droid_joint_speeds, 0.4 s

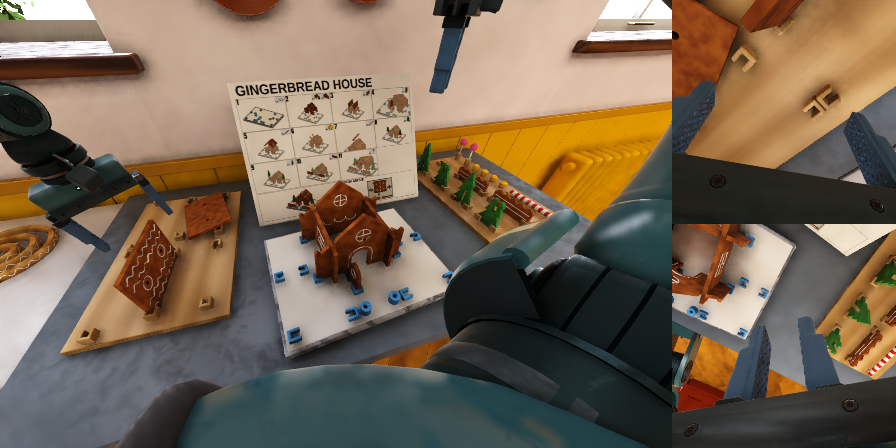R joints 166 61 -133 92 -57 115 -4, 351 -392 291, 0 1 -100, 50 -87 -1, 24. L joints 113 21 -118 68 124 -76 53, 567 113 72, 1 -16 -99, -24 96 -16, 105. Torso joints 250. Base. Head -32 43. Camera 100 -44 364, 62 -39 -68, -53 -85 0

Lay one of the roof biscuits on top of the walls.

[0.00, 0.00, 0.00, 0.00, 0.00, 0.00, 0.00, 0.78, 0.00, 0.00, 0.00, 0.00, 0.00, 0.00, 0.00, 0.05, 0.000, 0.102, 0.086, -0.500, 0.00, 0.00]
